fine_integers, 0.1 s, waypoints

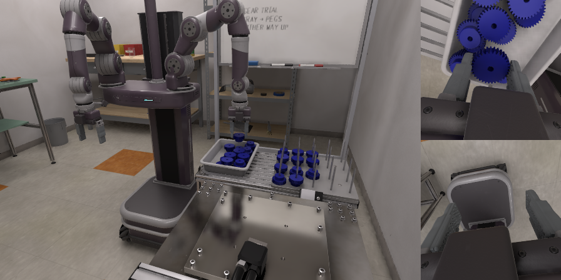R 333 -106 131, 0 0 -100, 0 -100 0, 94. L 65 462 111, 0 0 -100, 20 -98 0, 50. Base. Camera 1087 691 524, -87 -31 -39, -33 94 -2
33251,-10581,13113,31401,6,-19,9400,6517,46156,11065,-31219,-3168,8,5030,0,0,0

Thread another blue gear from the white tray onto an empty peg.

33225,-10589,13125,31413,2,-16,9400,8010,47601,11672,-31014,-4657,-6,4227,7,1,-5
